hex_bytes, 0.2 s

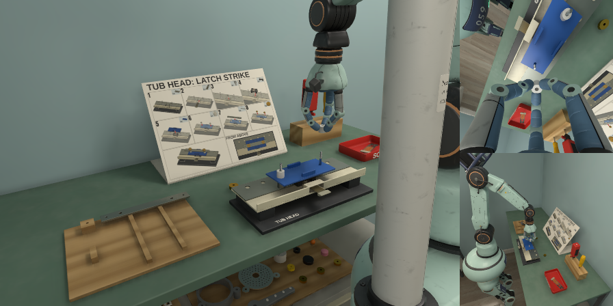R 218 245 739, 0 100 2, -48 -1 87, 12, tips 0 -14 146, 13 7 146, -13 7 146. Base. Camera 422, -2 39 92, 100 4 0

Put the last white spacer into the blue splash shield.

8407C28C9800800800FFF800800800800800800800800800800800800
